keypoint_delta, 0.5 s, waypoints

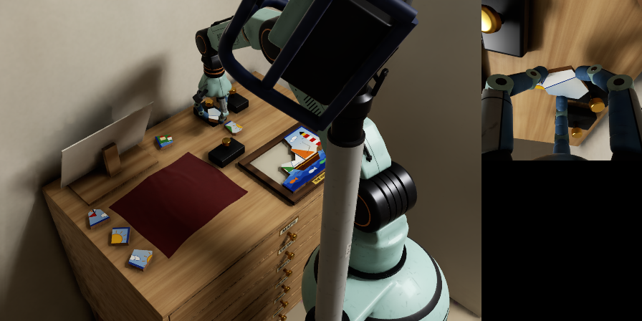R -71 949 1213, 0 100 0, -50 0 87, 43, tips 0 -29 147, 25 14 147, -26 15 147. Base. Camera 1027, 0 69 73, 100 0 0

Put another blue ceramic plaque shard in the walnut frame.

R607499452516500547484500453t500506498i492497497m507496497 B500500500
